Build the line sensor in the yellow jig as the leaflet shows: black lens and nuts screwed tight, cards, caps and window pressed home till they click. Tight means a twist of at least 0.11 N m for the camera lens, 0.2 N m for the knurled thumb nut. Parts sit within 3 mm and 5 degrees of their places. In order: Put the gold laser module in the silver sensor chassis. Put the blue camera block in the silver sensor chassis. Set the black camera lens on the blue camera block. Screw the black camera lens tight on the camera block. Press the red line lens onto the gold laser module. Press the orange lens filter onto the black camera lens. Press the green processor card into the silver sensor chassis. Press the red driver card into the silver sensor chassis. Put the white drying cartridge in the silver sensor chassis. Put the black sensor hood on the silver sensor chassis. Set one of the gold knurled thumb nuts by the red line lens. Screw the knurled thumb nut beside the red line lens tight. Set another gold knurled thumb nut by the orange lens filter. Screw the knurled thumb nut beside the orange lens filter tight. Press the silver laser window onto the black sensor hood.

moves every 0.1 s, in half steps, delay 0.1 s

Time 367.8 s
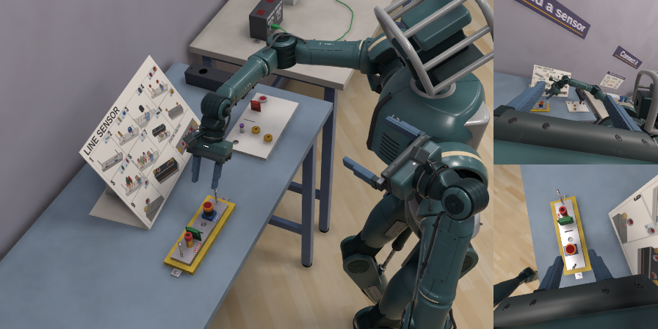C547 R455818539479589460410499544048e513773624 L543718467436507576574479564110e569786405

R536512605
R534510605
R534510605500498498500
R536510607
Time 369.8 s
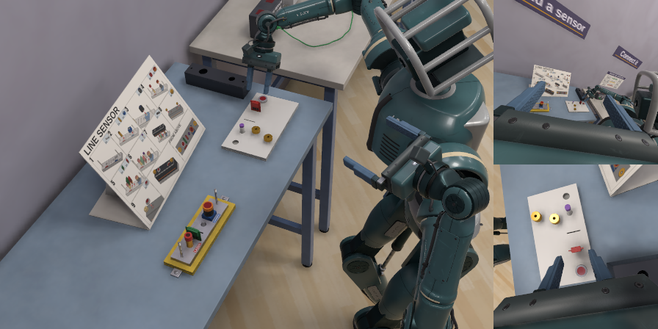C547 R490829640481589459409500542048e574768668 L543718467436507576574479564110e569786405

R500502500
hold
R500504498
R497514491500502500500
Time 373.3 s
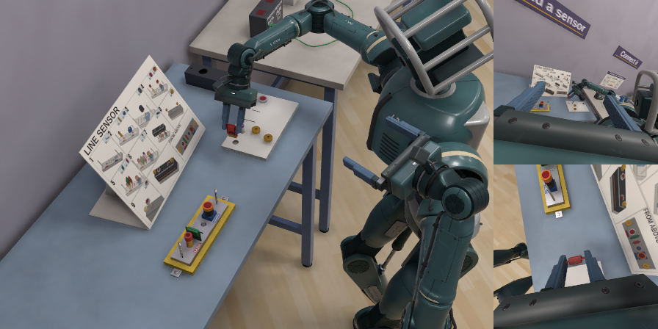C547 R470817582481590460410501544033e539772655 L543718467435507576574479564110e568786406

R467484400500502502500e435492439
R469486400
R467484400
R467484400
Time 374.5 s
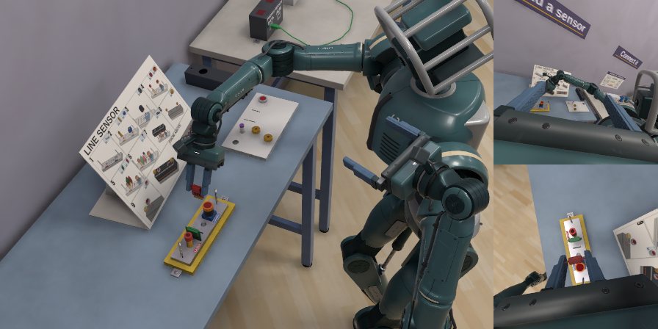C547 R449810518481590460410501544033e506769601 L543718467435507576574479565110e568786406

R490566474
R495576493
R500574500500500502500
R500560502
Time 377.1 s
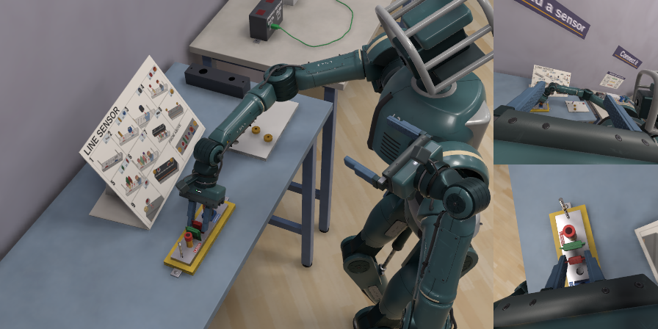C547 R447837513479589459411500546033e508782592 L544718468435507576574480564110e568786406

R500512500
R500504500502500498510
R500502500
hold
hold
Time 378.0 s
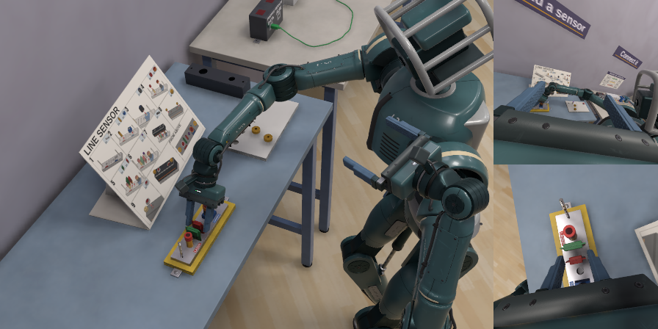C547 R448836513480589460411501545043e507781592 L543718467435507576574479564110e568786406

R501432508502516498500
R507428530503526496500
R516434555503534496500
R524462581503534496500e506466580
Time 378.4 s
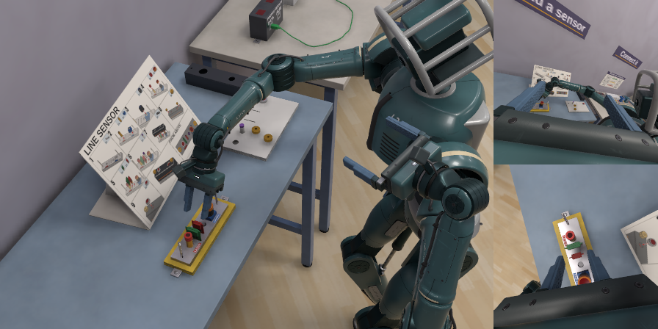C547 R449820517476590464418501558043e506772600 L543718467436507576574479564110e568786406

R529492598501532496500
R532508606501530494500
R534512607503528494485
R534514605503528494500
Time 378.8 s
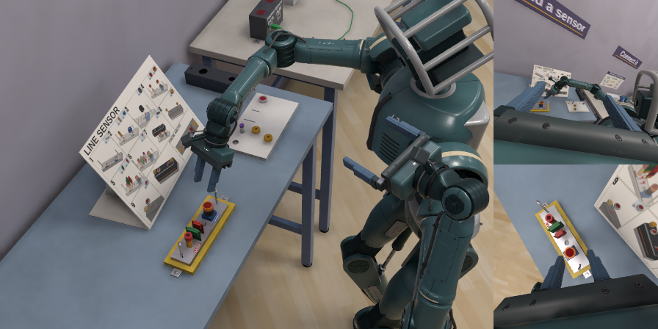C547 R454818535471591471433502574043e510769615 L543718467436507576574479564110e568786406

R534514605503528496500
R534514607503528496500
R534514607503528494500
R536514607503528494500
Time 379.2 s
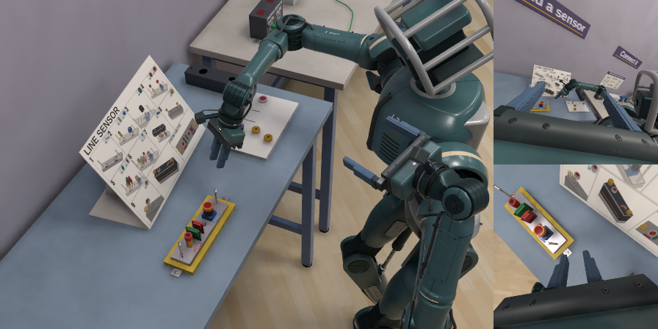C547 R463821561468592480452502588028e521770638 L543718467436507576574479564110e568786406

R536514607503528496500
R534512605503528496500e561492564
R534512605503530494500
R534512605503530494500
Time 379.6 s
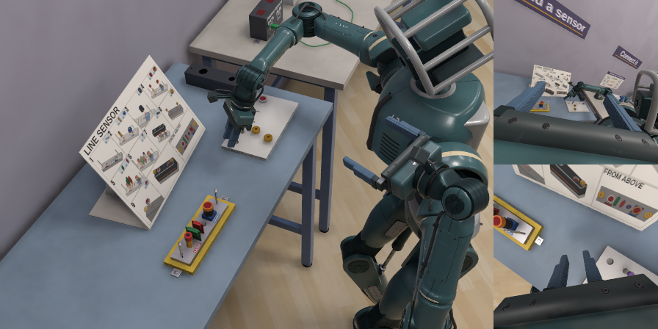C547 R470823584467594489472502596028e535769652 L543718467436507576574479564110e569786405

R534512605503528496500
R533512600503526496500
R530514592503524496500
R515522561500516498500
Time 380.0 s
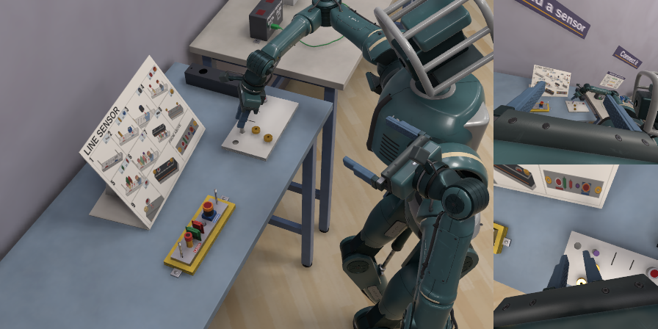C547 R478826606468595497493501600028e550769662 L543718467436507576574479564110e569786405

R502528529500508498500
R496520510
R498508502
hold
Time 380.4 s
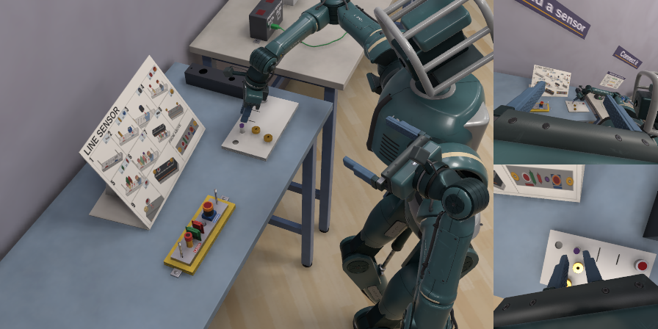C547 R479830613469595499499501600028e552770662 L543718467436507576574479564110e569786405

hold
R498514500
R494530501
R492538501
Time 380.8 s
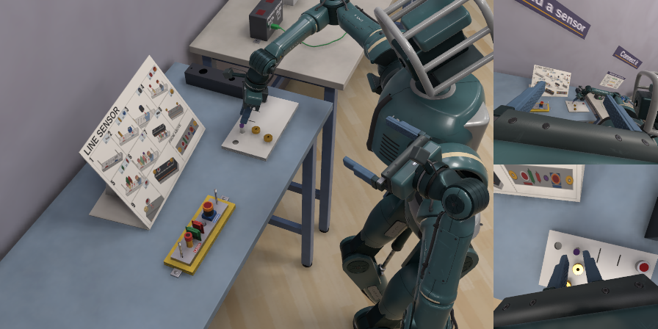C547 R478833613469595499499501600028e552771662 L543718467436507576574479564110e569786405

R490538500
R490532500e489502494
R492522499
R496510499
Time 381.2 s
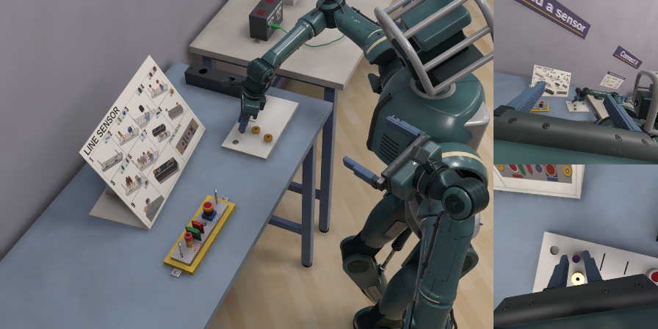C547 R476840613469595499499501600028e549772661 L543718467435507576574479564110e568785406

R500504500
hold
R500500500500500500472
hold
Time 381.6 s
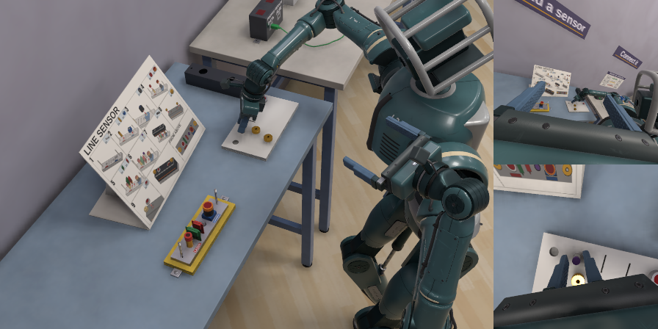C547 R476841613469595499499501600022e549772661 L543718467435507576574479564110e568786406

hold
hold
hold
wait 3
R500484500
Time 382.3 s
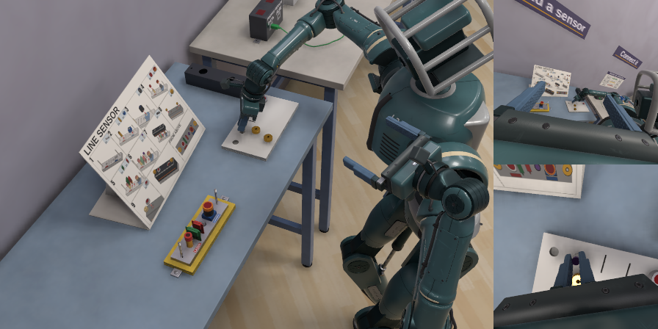C547 R476841613469595499499501600013e549772661 L543718467435507576574479564110e568786406

R498468498500496500500
R494458477500486500500
R485460451500476500500
R478462424500474500500
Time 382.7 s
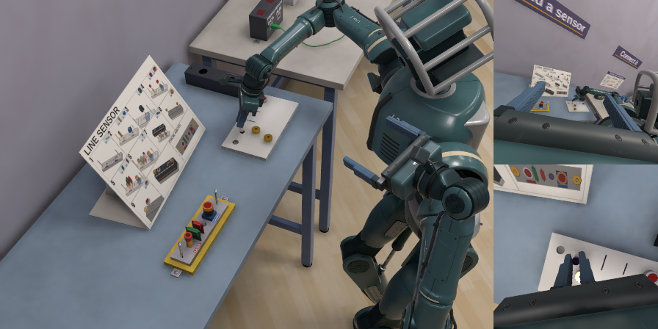C547 R475834609469595497492501600013e548771661 L543718467435507576574480564110e568786406

R474466407500474500500
R473470399500470500500
R472470396500470500500e430486444
R471470398500470500500e433486439
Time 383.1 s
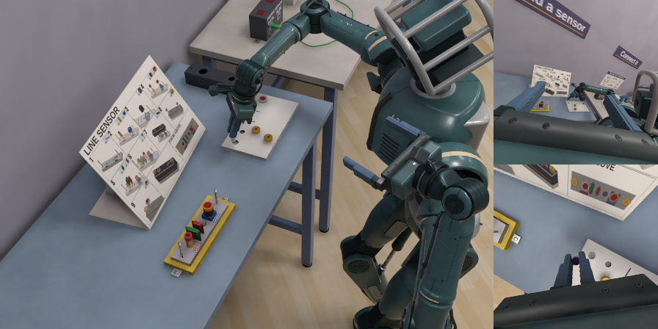C547 R469827589471595490471501596013e536771653 L543718467435507576574479564110e568786406

R472468396500468502500e439488438
R473470399500468500500e444490434
R471470398500468500500
R472470396498468500500
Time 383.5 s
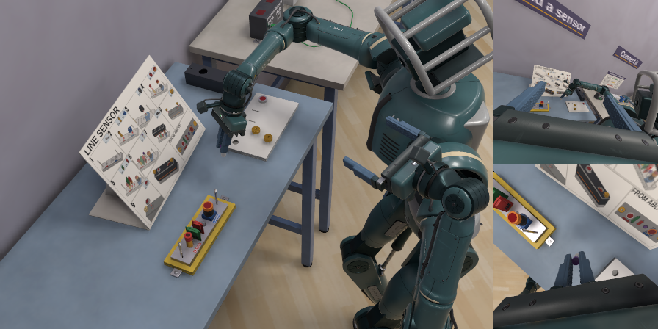C547 R462819564475595483446500584013e519767635 L543718467435507576574479564110e569786405

R473470399500470502500
R473470399500470502500
R473470399500468500500
R473472399500468500500
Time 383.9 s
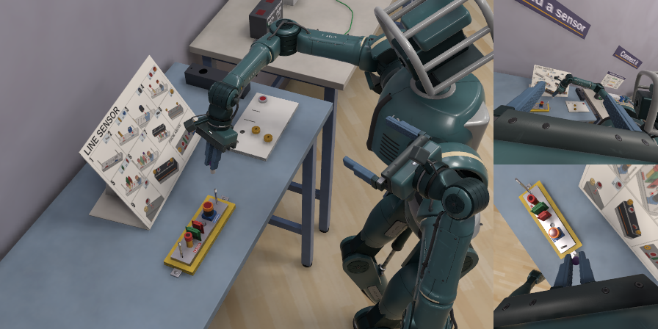C547 R456813542480595478428501569013e510765616 L543718467435507576574479564110e569786405

R473474401500468502500
R476492411500470502500
R481514426500474500500
R487542451498484500500
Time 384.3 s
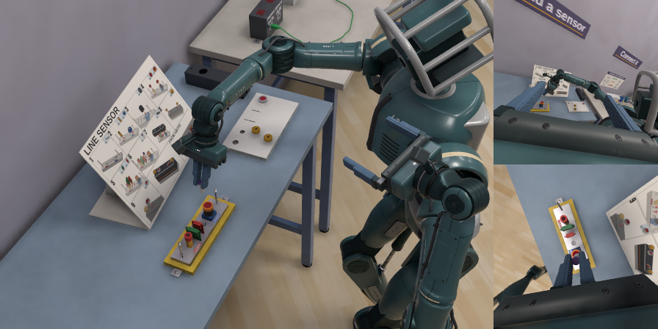C547 R451811522485595474414501551013e506765595 L543718467435507576574479565110e569786405

R492562474
R495576491500500502500
R498574498
R500562500
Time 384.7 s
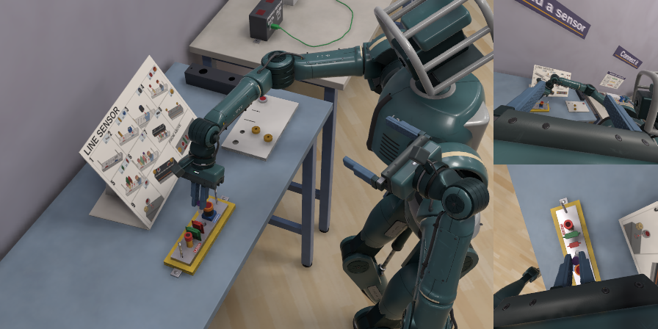C547 R450826519485595473413501549013e506773591 L543718467435507576574479564110e569786405

R500546500
R502526500
hold
hold
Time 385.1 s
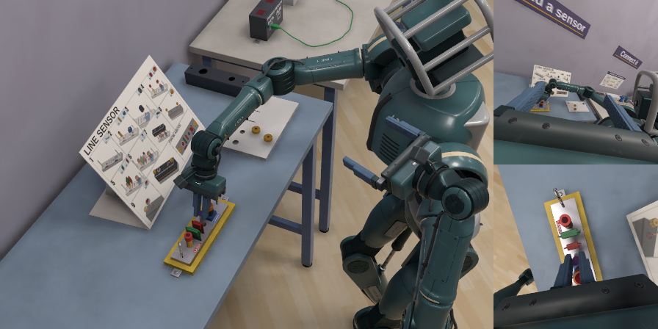C547 R450832519485595473413501549013e506776591 L543718467435507576574479564110e569786405

hold
R500502500
R500506502
R500510500
R500510500
R500510500
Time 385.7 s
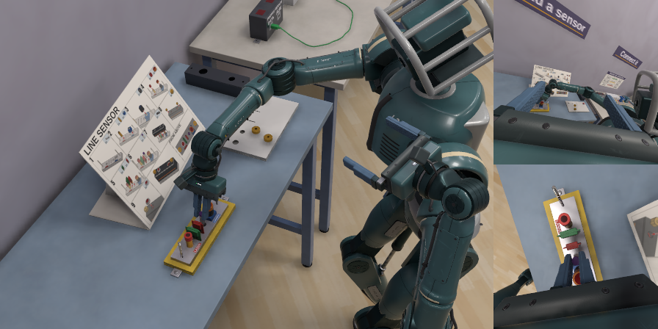C547 R450834519485595473413501549013e506777591 L543718467436507576574479564110e569786405

R500508500
R500508500
R500510500
R500510500
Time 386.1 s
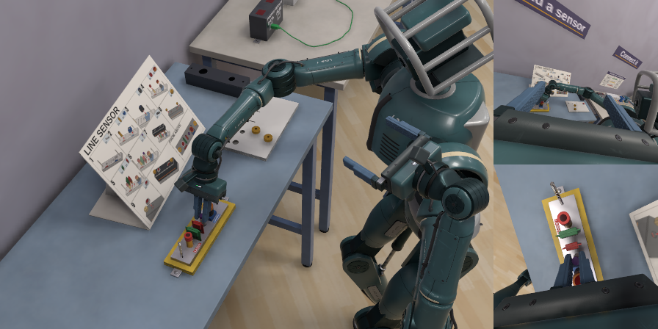C547 R450835519485595473413501549013e507778591 L543718467436507576574479564110e569786405

R500512500
R500512500
R500510500
R500508500
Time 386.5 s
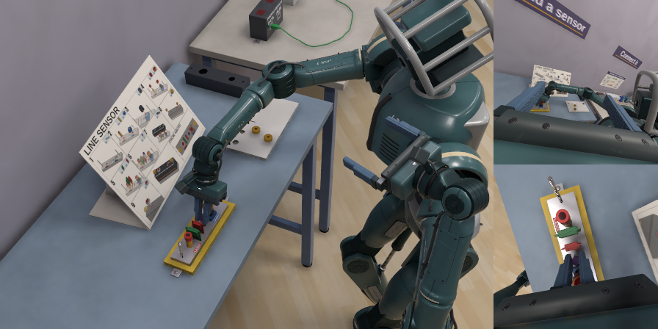C547 R450838519485595473413501549013e507779591 L543718467436507576574479564110e569786405

hold
hold
R500502500500500500510
R500502500500500500509
hold
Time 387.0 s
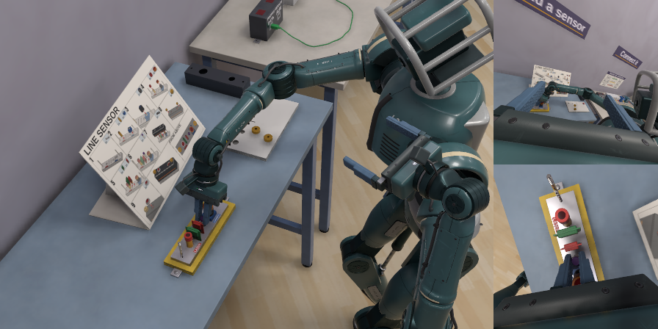C547 R450838519485595473413501549015e507779591 L543718467435507576574479564110e569786405

hold
R500490500
R500474500
R499450504
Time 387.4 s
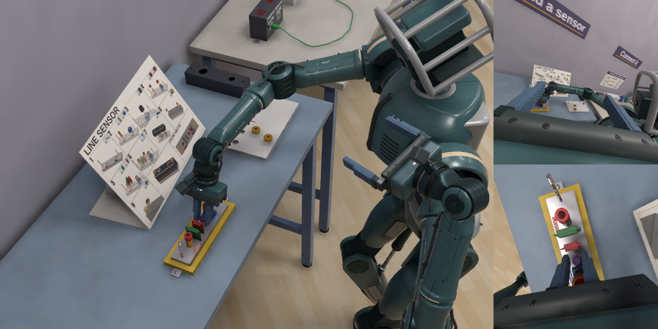C547 R450838519485595473413501549022e507779591 L543718467436507576574479564110e569786405

R500428510
R501424531500508500540
R503438561500520502540
R504460588500528502540
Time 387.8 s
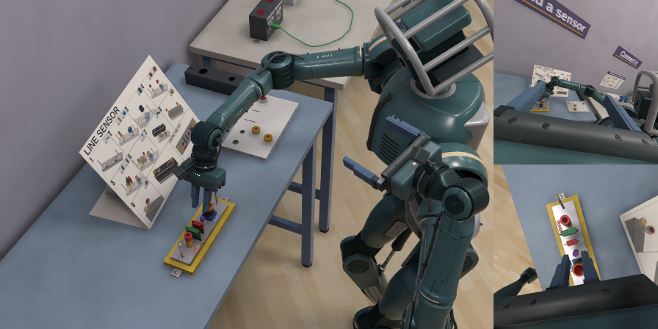C547 R451823523484595473415500553029e506770600 L543718467435507576574479564110e569786405

R508484603498530502540
R509500607497530504500
R509504609499530504500
R509504609500532502500
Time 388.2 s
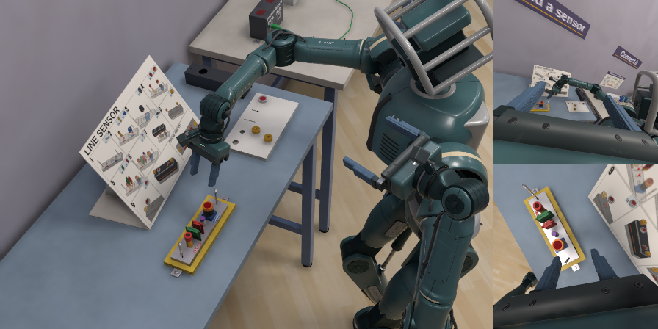C547 R453819546475594477429498571065e512769621 L543718467436507576574479564110e569786405

R509504609500532502500e540492581
R509504611500530502500
R509502611499530504500
R511504609500532502500
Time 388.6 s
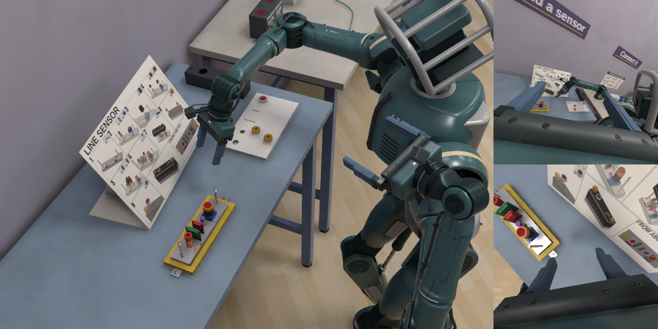C547 R454820567469593482446498584074e519768635 L543718467436507576574479564110e568786406

R509504611500532502500
R509502611500530502500
R509502609499530504500
R509502611499532504500
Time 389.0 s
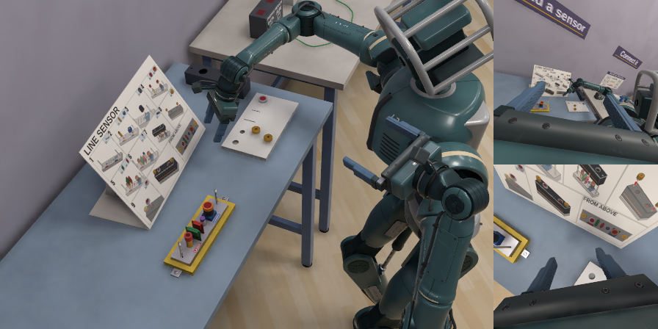C547 R457821594463592491470497595074e534769651 L543718467436507576574479564110e568786406

R511504611500532502500
R511504611500532502500
R509504611499532504500e555492535
R509502611499530504500
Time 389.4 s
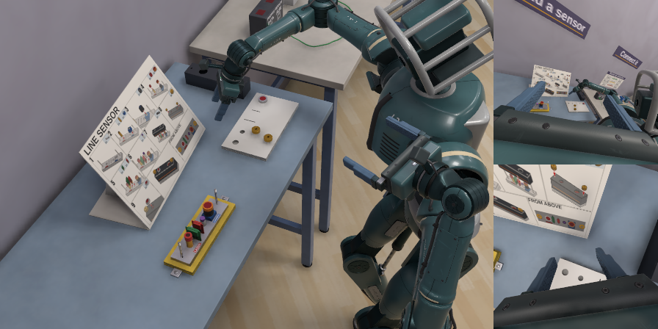C547 R459821618459591499494498600074e546768660 L543718467436507576574479564110e568786406

R511502611499530504500
R513504611499532504500
R513504611500532502500
R511502611500532502500
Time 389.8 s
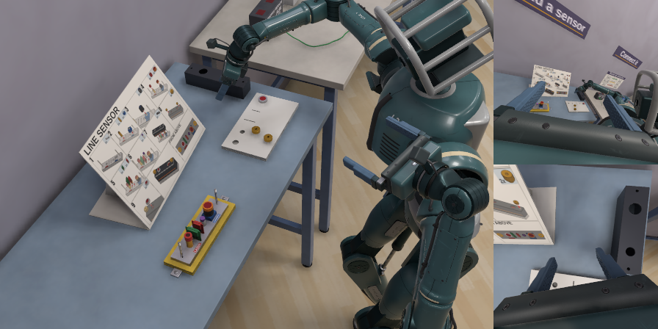C547 R462822642458590509517499598074e556768664 L543718467436507576574479564110e568786406

R511502611501532504500
R508508604501528504500
R504516592500524502500
R496526566500518502500
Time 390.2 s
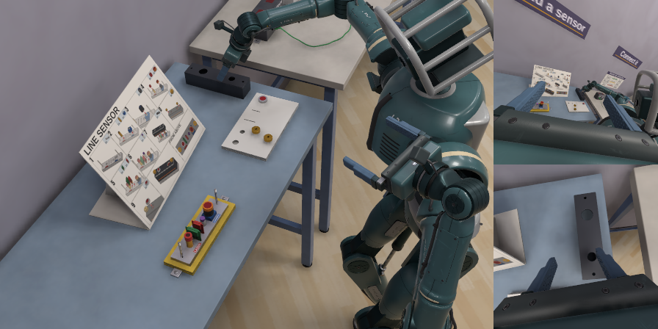C547 R464823666459589518539500592074e561769666 L543718467435507576574479564110e568786406

R489534533
R488528510
R494514501
R498502500
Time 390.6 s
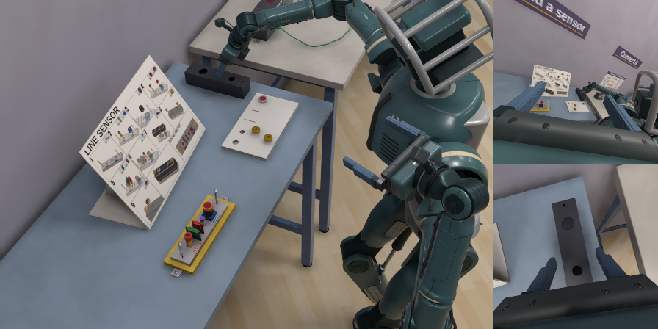C547 R462829672459589520544500590074e559770665 L543718467435507576574479564110e568786406

hold
hold
R492506499499500496500
R484514499495502491500
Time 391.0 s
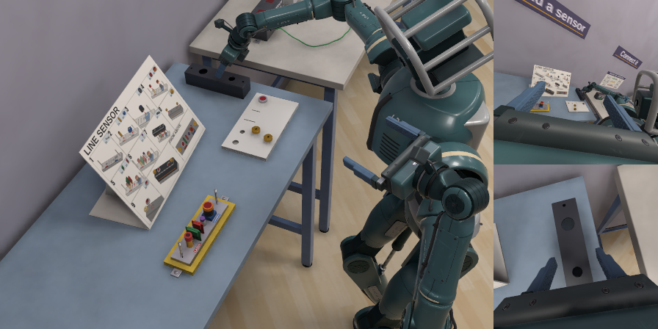C547 R462830672460590519544500590074e558770665 L543718467435507576574479564110e568786406

R477528503
R479538505499500496500e464504486
R483542507
R483534507
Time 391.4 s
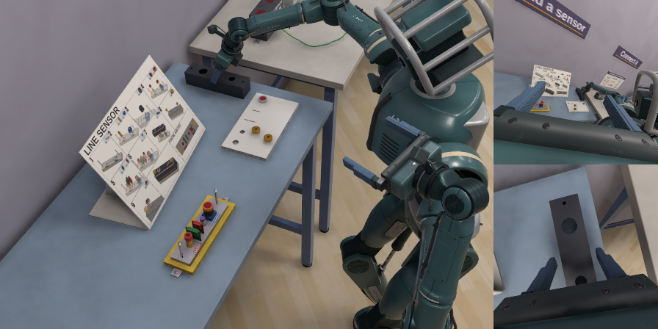C547 R458836673464592518544500590074e552771662 L543718467435507576574479564110e568786405

R489530506
R491522505
R497512504
hold
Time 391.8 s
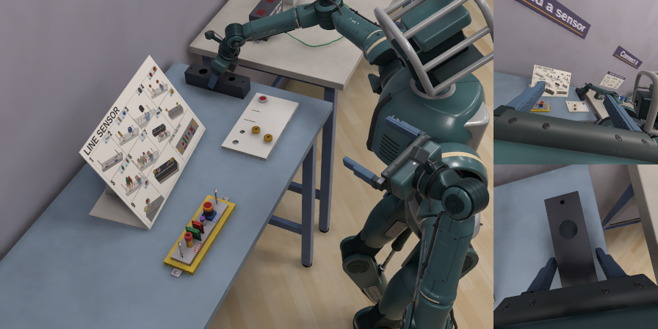C547 R455842674464591518544500590074e548773660 L543718467435507576574479564110e569786405

hold
R500500500500500500460
R500500500500500500460
R500500500500500500460
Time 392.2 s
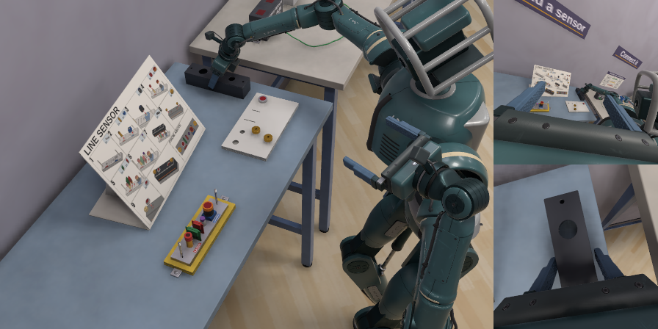C547 R455842674464591518544500590064e548773660 L543718467435507576574479564110e569786405

R500500500500500500460
R500500500500500500490
R500500500500500500490
R500500500500500500490
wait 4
R500486500
R500466498500504500500
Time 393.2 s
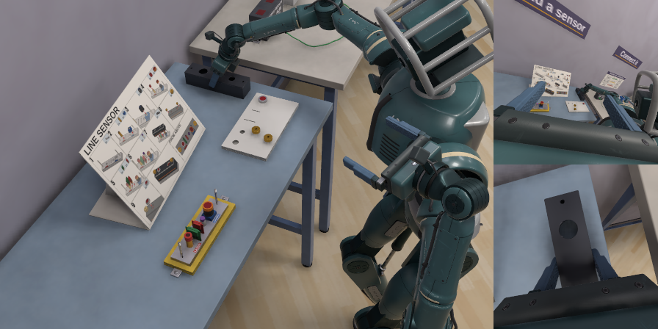C547 R455842674464591518544500590058e548773660 L543718467436507576574479564110e569786405

R504440490500508500500
R509424481500510500500
R522426463500512502500
R533438444500514502500
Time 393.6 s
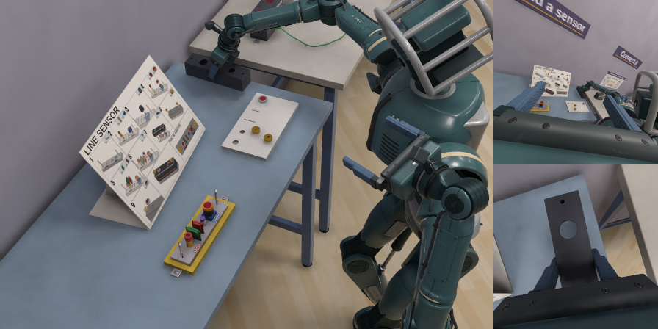C547 R457829671465592520550500587058e550770661 L543718467435507576574479564110e569786405

R541456432500512500500
R545472422500512500500
R547480418500512500500
R549482419500510500500
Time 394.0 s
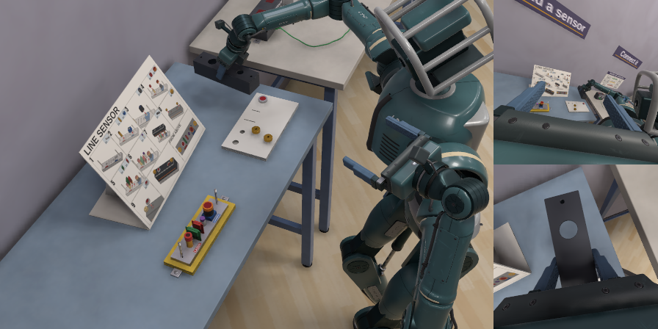C547 R467821654467591524559500581058e557768664 L543718467436507576574479564110e569786405

R547484422498510500500
R541486430498510500500
R531490446
R520492463500504500500
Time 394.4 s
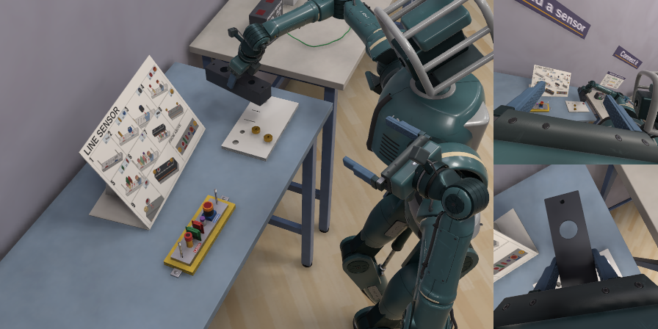C547 R475818640468591526564500577058e558767665 L543718467436507576574479564110e569786405

R511496481
hold
hold
hold
B500501500
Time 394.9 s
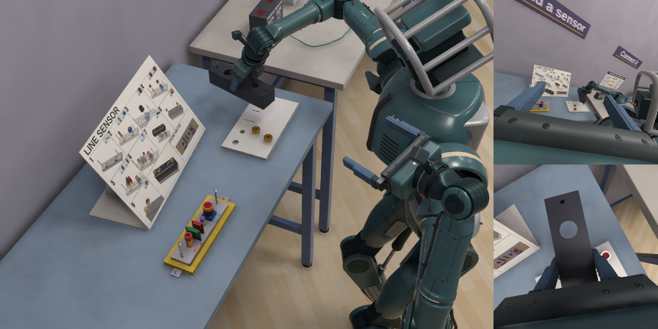C547 R477818637469591526565500576058e557767664 L543718467436507576574479564110e569786405

B501504500
R500498498 B502508500
B502513500
B503517500
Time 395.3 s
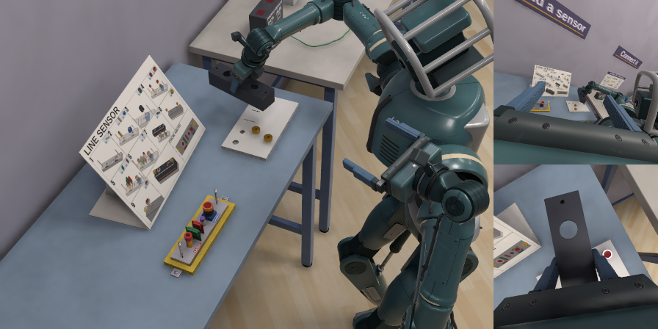C547 R477818635469591526565500576058e557767663 L543718465435507576574479564110e568786404

B503521500
B504524500
B505527500
B505530500
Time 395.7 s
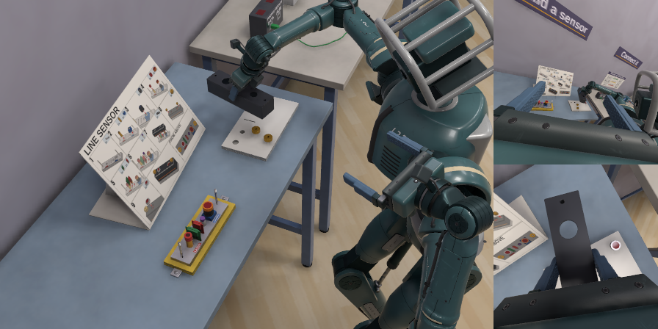C547 R476818624469591526565500576058e556767651 L542718454435507576574479564110e567786392

B505533499
B506535499
B507536500
B507537500
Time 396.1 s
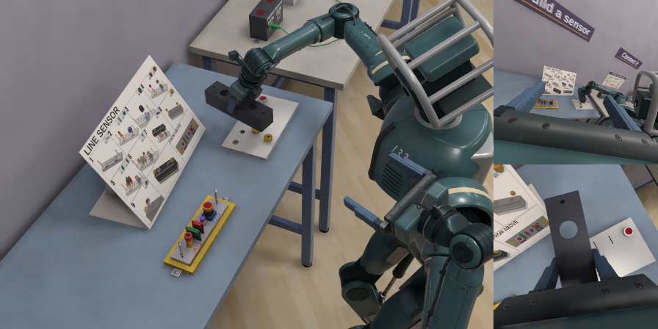C547 R475818611469591526565500576058e555767640 L540718441436507576574479564110e566786381

B506538500
B506538500
B506537500
B507536500
